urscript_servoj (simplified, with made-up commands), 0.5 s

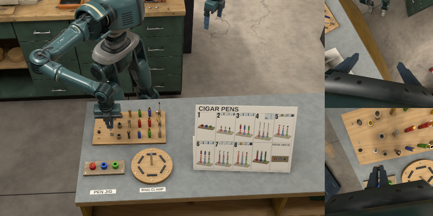R joints 94 92 -107 107 -94 78 -112, 343 -481 125, 0 0 -100, 80 60 0, 6. L joints 120 32 -101 87 -65 97 -126, 479 149 375, 0 0 -100, 0 100 0, 110. Torso joints 489. Base. Camera 1190 -1234 1441, -40 54 -74, 81 58 -1
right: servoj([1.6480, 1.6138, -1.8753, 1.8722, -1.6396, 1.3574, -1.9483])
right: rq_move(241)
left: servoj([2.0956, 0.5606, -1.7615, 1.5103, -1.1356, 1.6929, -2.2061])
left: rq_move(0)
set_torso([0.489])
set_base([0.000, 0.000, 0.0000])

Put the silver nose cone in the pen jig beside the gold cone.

right: servoj([1.7225, 1.4323, -2.0170, 1.3304, -1.4816, 1.2877, -2.3335])
right: rq_move(255)
left: servoj([2.0940, 0.5615, -1.7600, 1.5106, -1.1368, 1.6936, -2.2060])
